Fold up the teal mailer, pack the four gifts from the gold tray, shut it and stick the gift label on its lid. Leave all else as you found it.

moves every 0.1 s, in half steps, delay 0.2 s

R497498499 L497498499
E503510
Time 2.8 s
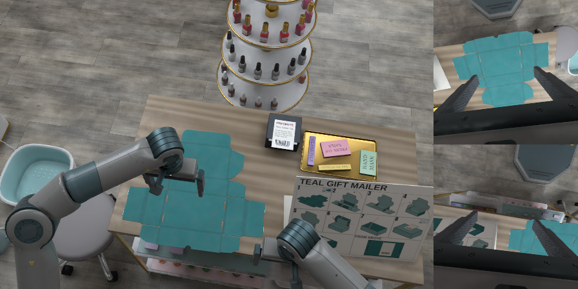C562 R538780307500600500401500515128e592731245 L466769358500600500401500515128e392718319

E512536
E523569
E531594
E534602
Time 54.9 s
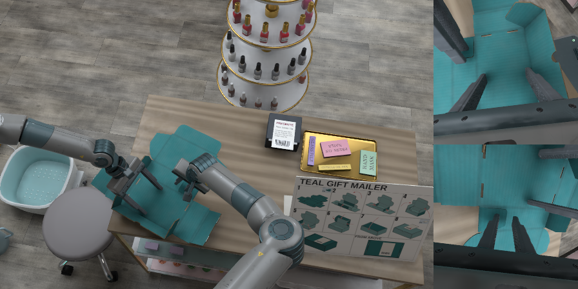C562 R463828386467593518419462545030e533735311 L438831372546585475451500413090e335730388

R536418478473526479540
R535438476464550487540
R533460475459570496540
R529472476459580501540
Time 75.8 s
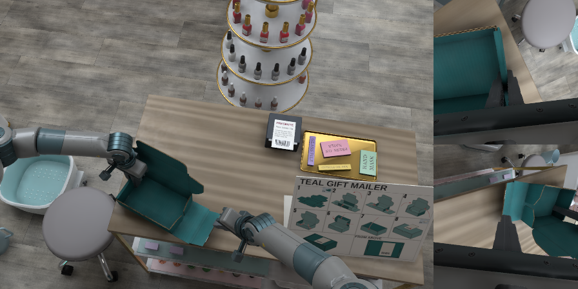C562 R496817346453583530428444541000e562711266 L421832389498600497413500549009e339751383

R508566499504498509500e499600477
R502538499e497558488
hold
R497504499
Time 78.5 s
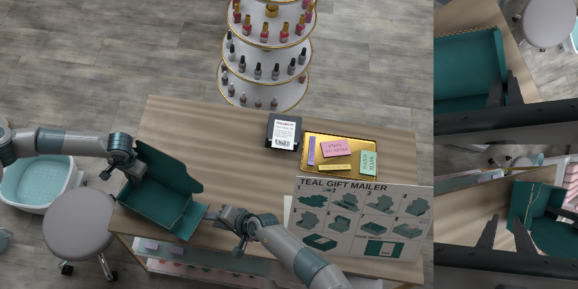C562 R488819351444577532433436538040e562722268 L421832389499600497413500549009e338751383

R435488535e471486574
R420496541e461484591
R415498546
R417500545498500496500e453492592 Le504504498
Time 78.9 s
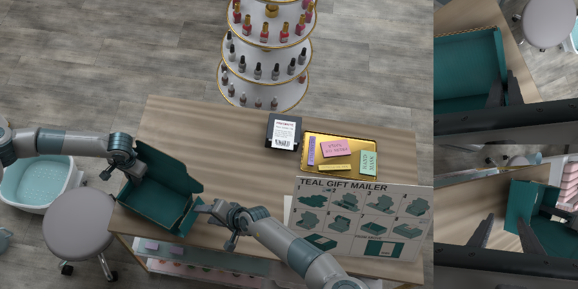C562 R481815355444577532433436538054e559719274 L421832389498600497413500549009e339751383

R422502541494500492500e449488592
R442506527485498476500e439478596
R465512515478498459494e430464600
R487516506470500446500e422460602
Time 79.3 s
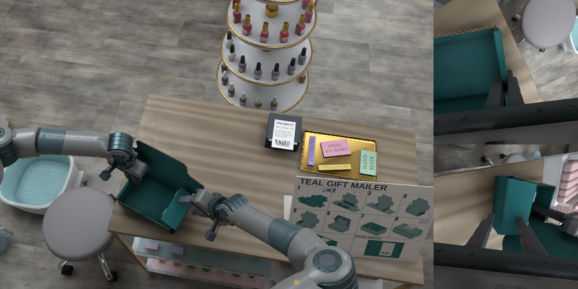C562 R468815363446578531432437539054e552716289 L421832389498600497413500549009e339751383

R498518501467502440493e404460610
R504522498466500441500e393464610
R506530498467500445493e385480607
R507540495469500454500e397496589
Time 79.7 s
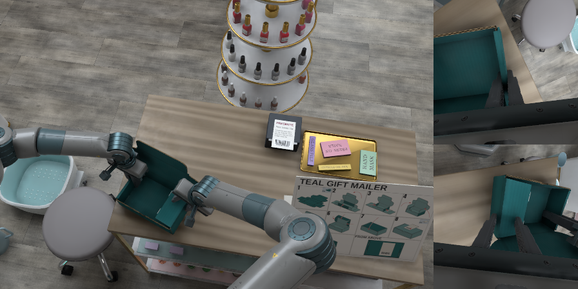C562 R464818365471594516418467547041e536708310 L421832389498600497413500549009e339751383

R505550496476500465496
R506556493483500477500
R504556494491500489497e473552523
R508542492e494548507
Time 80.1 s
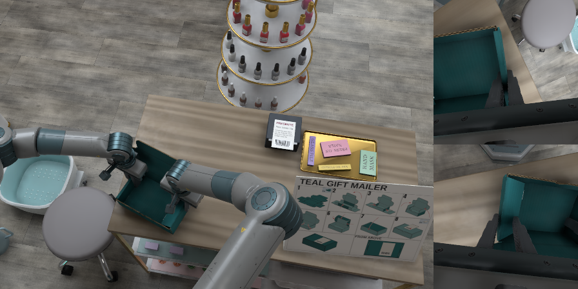C562 R465823365494600501413494549032e523706321 L421832389498600497413500549009e339751383

R509526492500500500490 L499498498500500500515
R513516490500500500491 L499486498
R511512491501500502490 L502466499
R509508492500500500478 L502434499502500499500
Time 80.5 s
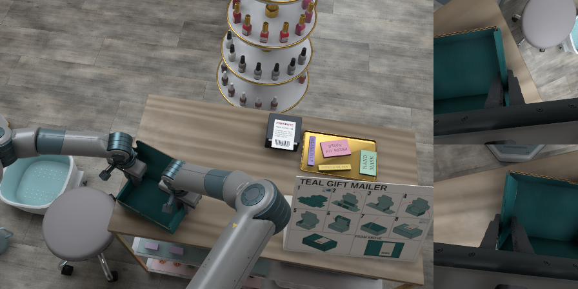C562 R466830364499600497413500549022e521713323 L421832389498600497413500549024e339750383

L502406499503500497500
L503384497509500490500
L507378491514500481500
L514398461526498469500
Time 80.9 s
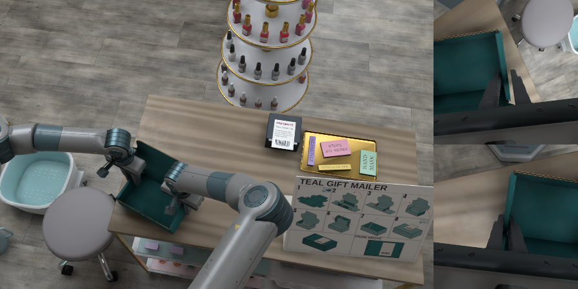C562 R467831363499600497413500549010e522713322 L421822389500600498413501549024e336744385

L525424428536496458500
L536452397541494454500
L547466383541494454476
L564478382542494456500
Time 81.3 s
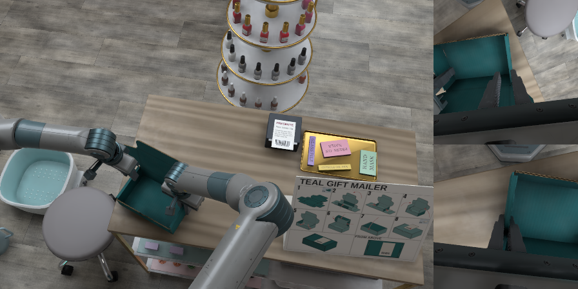C562 R467831363499600497413500549008e522713322 L423807385513598511413507548024e330740385

L581486391543494457500
L597494401541494465500
L602500414538492472500
L590506432531494482500e647570473
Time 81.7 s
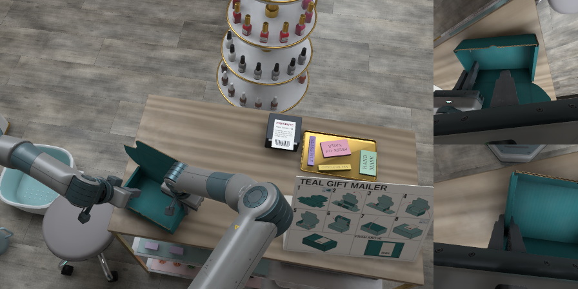C562 R467831363499600497413500549008e521713322 L432803367536587535414516548000e334751382

L573510447525494487500e642494499
L557512460522496490500e646420519
L548512470521496493500e656378522
L543518475519496494500e653386505
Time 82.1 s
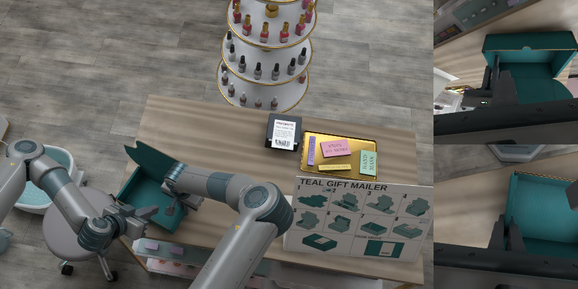C562 R467831363499600497413500549008e522713322 L447804355544574551414518548000e358762379

L539534479515498495500e639406489
L532544484510498498500e614432481
L519534489e573456483
L508518494
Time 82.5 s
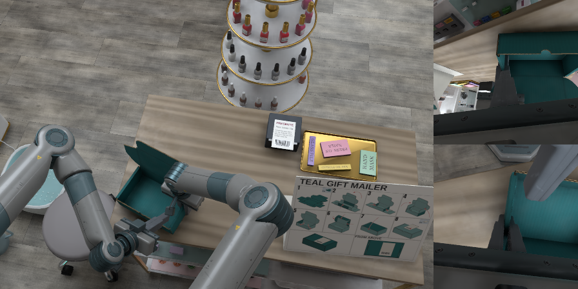C562 R467831363499600497413500549008e522713322 L455808350547565560414516549000e383745380

L501506497500500500500
hold
L497500499
R497498499500500500506
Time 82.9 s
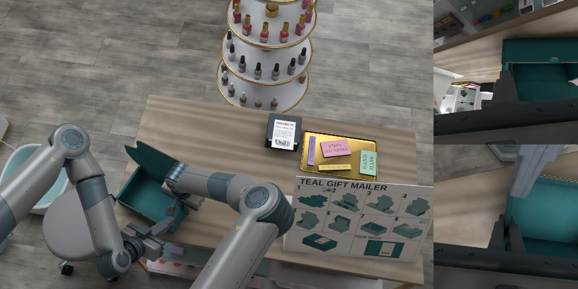C562 R467831363499600497413500549008e522713322 L458812349546563562414516549000e392740378

L497506499e503492501
L499514498e512490497
L499520498e517488495
L499520498e517488495
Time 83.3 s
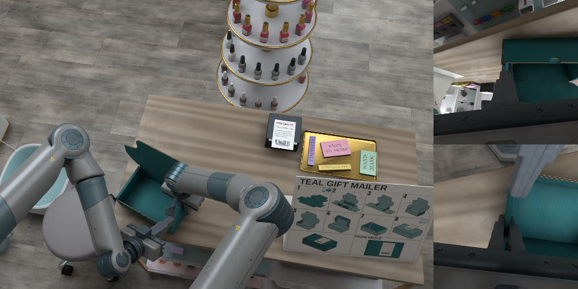C562 R467831363499600497413500549008e522713322 L458812349547563562414516549000e392740378

L497522497e515488495
L497528497e515492494
R499500498 L497534497e515494494
R499502498500500500506 L497540497e513496494
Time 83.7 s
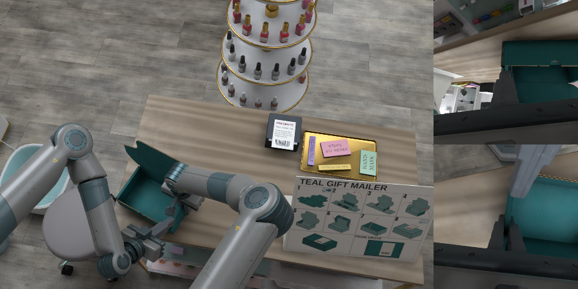C562 R467831363499600497413500549009e522713322 L458814349547562563414516549000e396737377

L497544497e515496494
R499504498500500500506 L497544497e513496494
L497544497e510500493
hold
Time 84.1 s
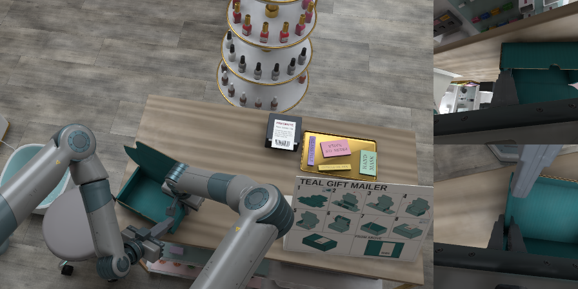C562 R467831363498600497413500549009e522714322 L457815350548560564414517549000e399735376

hold
hold
R499504498499500498490 L498542494
R499506498
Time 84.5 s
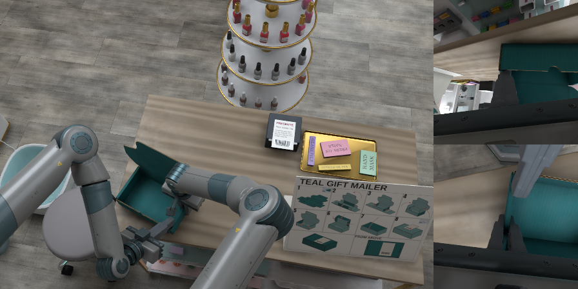C562 R467831363498600498413499549009e522714322 L457816350549559565414517549000e401734375

L498544494
L498542494e498504501
L498522494
L498498494
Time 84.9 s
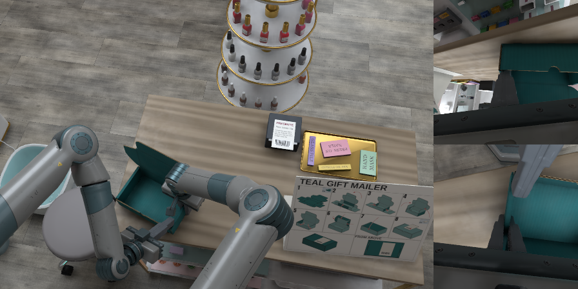C562 R467831363498600498413499549009e522714322 L457816350549559565414517549000e401734375

R499504498 L493470494
R499502498 L483444496491502508500
R499500498 L456426510484504509500
L428430531474506511500
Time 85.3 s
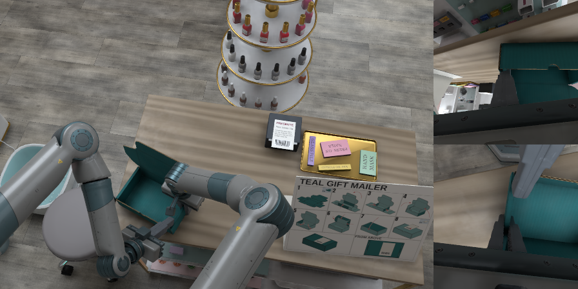C562 R467831363498600497413500549009e522714322 L457815350547562563414516549000e401732376

R503498501500498500500 L405446552464506513500
R504498505500494500500 L393462564459508516530
R512498512500488500500 L384476570456508519500
R520500520500480500500 L379484568457506521500e262408519
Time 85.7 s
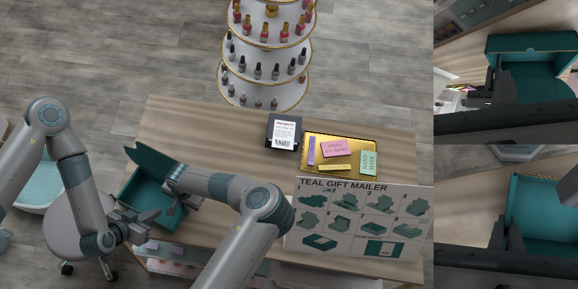C562 R468831364498600497412500548009e522714322 L444804357543575550414517549012e377711386

R527500527500472500500 L369488559457504527500e263448501
R535500535500468500500 L358492549460502533500e276486486
R537500540500462500500 L349496533461500536500e311494476
R540500546500458500500 L341500517464500538500e342496468
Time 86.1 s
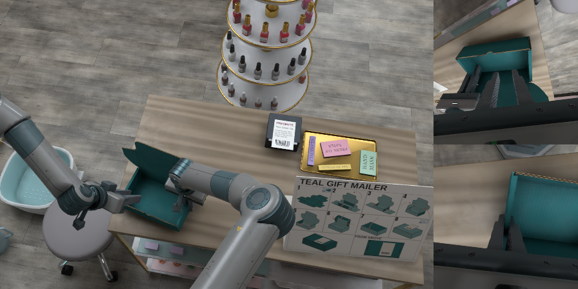C562 R471831368498600497407500536009e523715322 L422802368532590529413515547030e339699388

R539500549500456500500 L341502500465500539500e372498466
R537500549502456499500 L345502489467500539500e389510465
R531500546502458499500 L364504483471500534500e408522470
R529500542502460499500 L389504481477502527500
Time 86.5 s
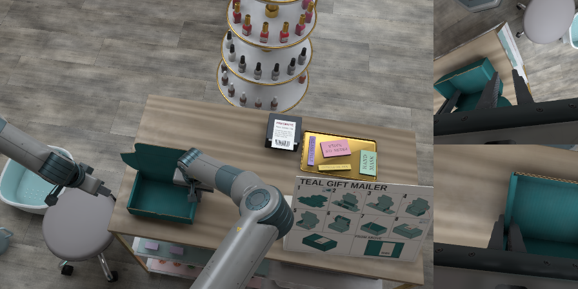C562 R477831375499600496401500515009e522716322 L400802370515598512411508545030e319699384

R523500538500464500500 L427504484
R520500531500470500500 L463502490494500511500
R514500522500478500500
R510500513502486499500
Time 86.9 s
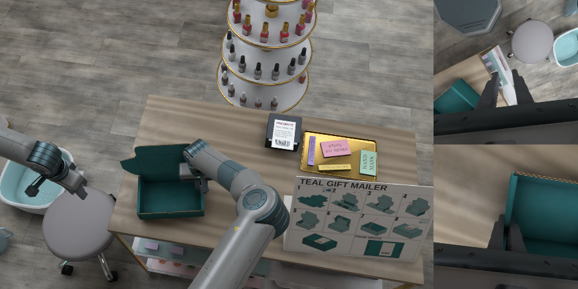C562 R481831383500600496400500491009e520719323 L382802368501600500411501545030e304702379

R505500507502492499500
R503498501500496500515
R502496499
R499488498
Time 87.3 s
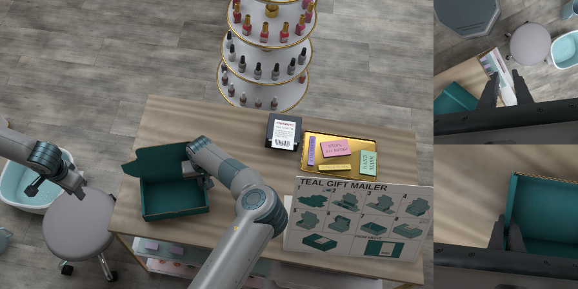C562 R483831385500600497401500485009e520720323 L382802367500600500410500544030e305702379

R499462498
R501430497502500499500
R505398496504500500500e519434488
R512382493507502501500e529420476
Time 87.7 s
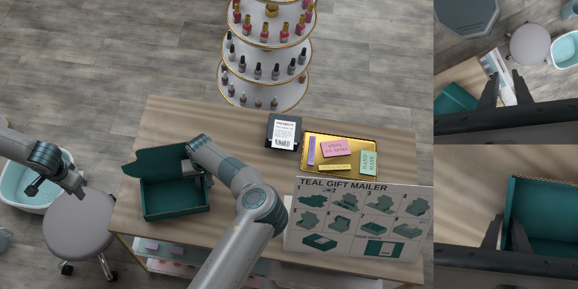C562 R483828385500600496401500484024e520719323 L382803368500600500410500544030e305702379

R539394485505514502500
R574420479503528501500
R611450475500534500500
R632470473500534500500
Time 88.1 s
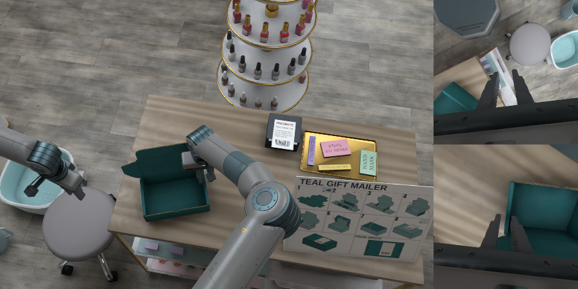C562 R488810383500600500400500490024e527705317 L382802367500600500410500544030e305702379

R629484476500528500500e557498445
R609492479500522500500e543502457
R570496485e524500474
R535496491
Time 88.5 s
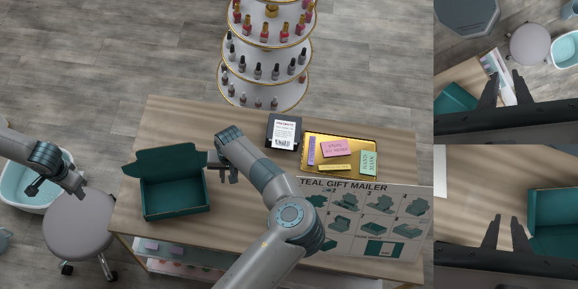C562 R506806380500600500400500506024e536703310 L382803368500600500410500544030e305702379

hold
R504498498
hold
hold
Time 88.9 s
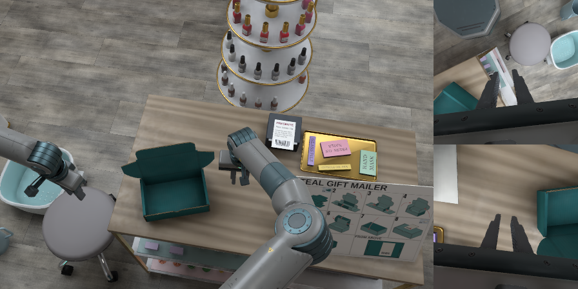C562 R512806379500600500400500510024e539702306 L382802367500600500410500544030e305702379

hold
hold
R502498495 L502498495
hold
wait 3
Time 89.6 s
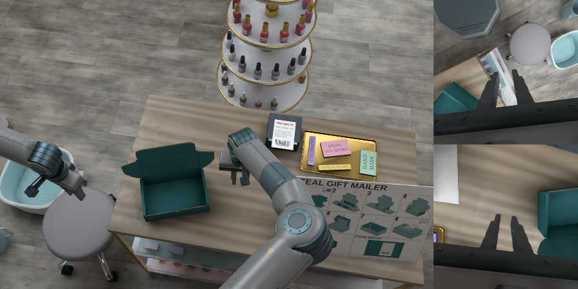C562 R513806379500600500400500510024e539702306 L382802367500600500410500544030e305702379

hold
R499490498e497498503 L499490498e503492501
R499476498e497484503 L499476498e503478501
R501456497e497466503 L501456497e500460500
R501442497e498456501 L500442496e500452500
R501440497e499452503 L500438496e500448500
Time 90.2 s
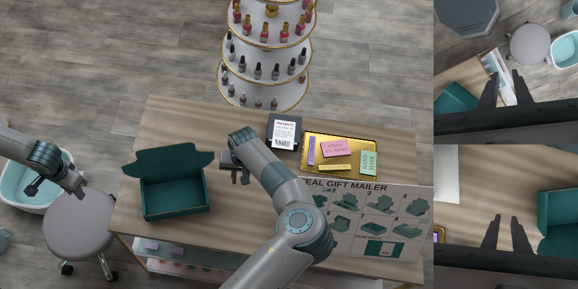C562 R513804379500600500400500510024e539701306 L382800367500600500410500544030e305700379

R499442498e497450503 L498440496e501446502
R499440498e496446506 L499440498e503442501
R499442498e496446506 L499442498e503444501
R499446498e496450506 L501448497e505446502
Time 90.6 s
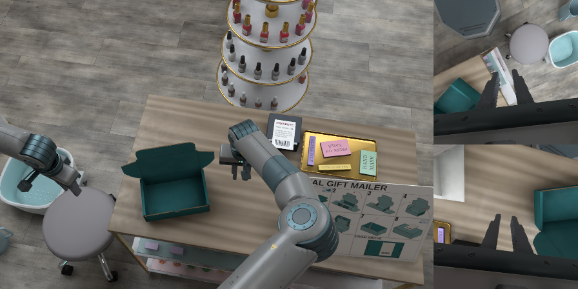C562 R513793379500600500400500510024e539691305 L382790367500600500410500544030e305689379

R500460496e496462506 L501460497e506456504
hold
hold
hold
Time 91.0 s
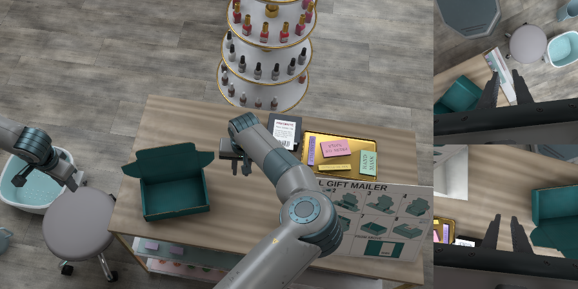C562 R513786379500600500400500510024e539684305 L382783367500600500410500544030e305683379

hold
R499496498
hold
hold
B501496504
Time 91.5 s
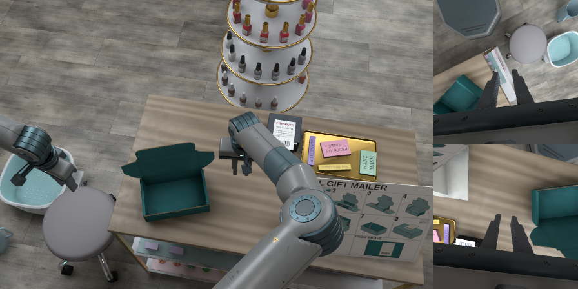C562 R513786379500600500400500510024e539683306 L382782367500600500410500544030e305682379

B501488511
B502477521
B504467530
B506458539
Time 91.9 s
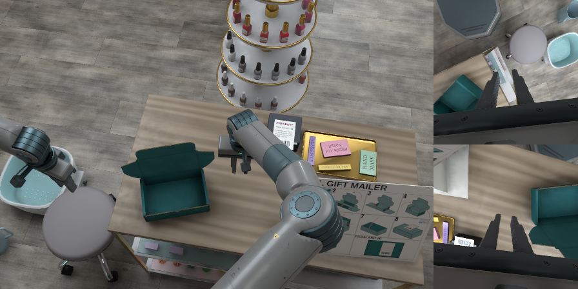C562 R512786381500600500400500507024e540683307 L382783366500600500409500542030e306681377

B506451546
B507445552
B509440557
B510436561
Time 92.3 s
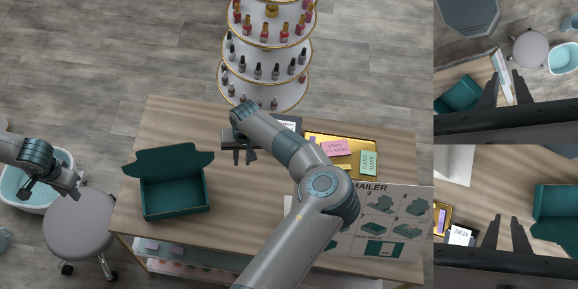C562 R514786389500600500400500495024e549683318 L386782358500600500405500531030e308681362

B509433563
B509433563
B510435562
B509438559
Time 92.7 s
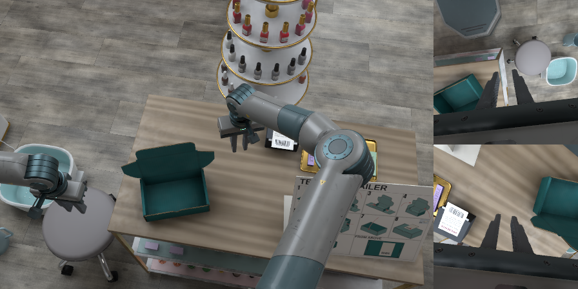C562 R512786401500600500403500476024e560683338 L393783347500600500401500512030e315682337

B508442555
B507447549
B506455543
B505463535
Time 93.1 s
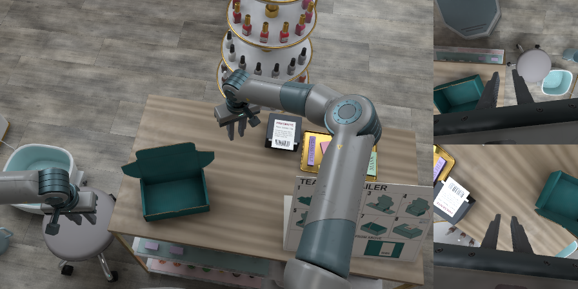C562 R509786413500600500409500458024e568683364 L402782338500600500400500493030e329682310

B503472526
B502482517
hold
hold
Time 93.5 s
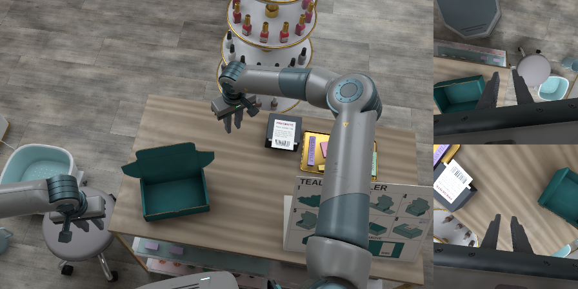C562 R507786418500600500413500451024e570683373 L407782335499600500401499485030e335681301

hold
hold
hold
hold
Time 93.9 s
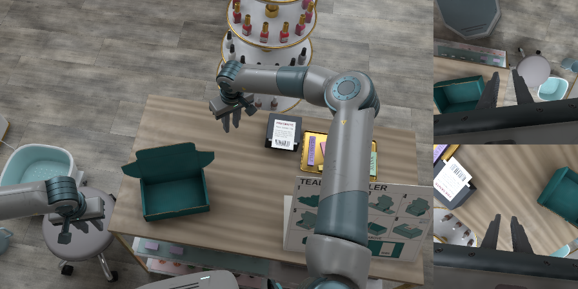C562 R505786419500600500413500451024e570683374 L406782334500600500401500485030e336681300

R536500501500504500540
R569502502502508500540
R615506505504514501540
R648512506504518503540
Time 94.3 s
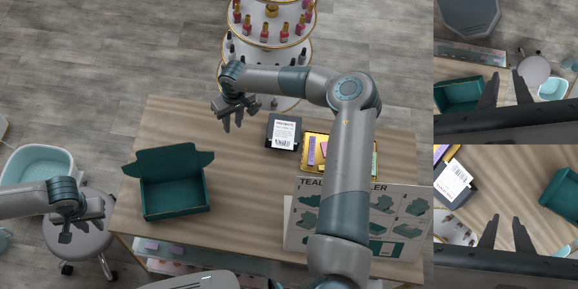C562 R508786419500600500412500452047e570683374 L406782334500600500401500485030e336681300

R670522506504522503540e626536454
R676530506504524503513e623538448
R679540504504524501500
R675544503504524501500
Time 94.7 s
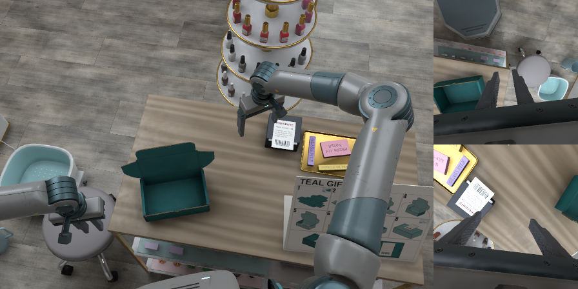C562 R531789420499600502408500461113e588684368 L406782334500600500401500485030e336682300

R673550501504524501500
R671554501504524501500e578532447
R671560501504522499500e570538449
R666568497504520499500e561554449
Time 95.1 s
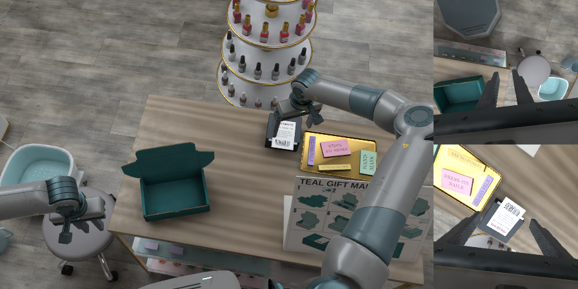C562 R563797421498600504403499475113e610692356 L406782334500600500401500485030e336682300

R660578494502516498500
R649586492502514500500
R624578493502512500500
R595566493
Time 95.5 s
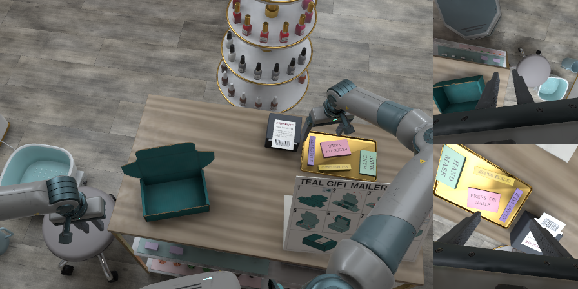C562 R587808421499600505401500484113e617698350 L406782334500600500401500485030e336682300

R558540496
R529520496502502498500
R509504498
hold
